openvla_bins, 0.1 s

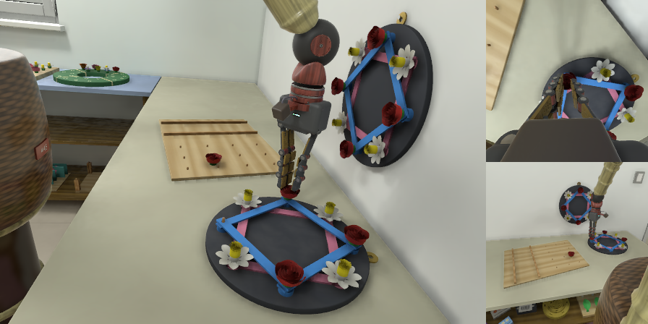R 105 38 657, -9 90 42, 77 34 -55, 16. Base. Camera 1161, 10 -90 -42

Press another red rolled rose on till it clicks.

128 130 129 128 128 128 31 128 128 128
